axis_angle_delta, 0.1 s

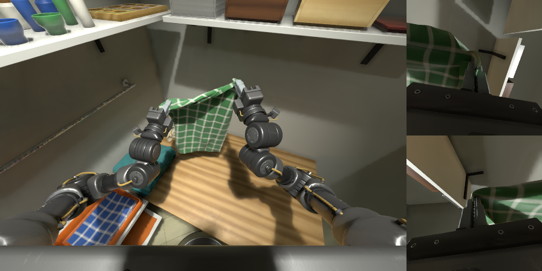R 578 -124 596, 96 21 20, 21 0 -98, 3. L 579 138 511, 97 -21 14, -13 2 99, 3. Base. Head 0 49. Camera 128 -1 838, 66 0 -75, 0 -100 0

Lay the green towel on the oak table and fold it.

right position: 0.1 0.1 0.0; rotation: -0.30 -0.36 -0.88 0.2; gripper: 0.5
left position: 0.0 0.1 0.0; rotation: -0.76 -0.32 -0.56 0.1; gripper: 0.0
base: 0.0 0.0 -2.0
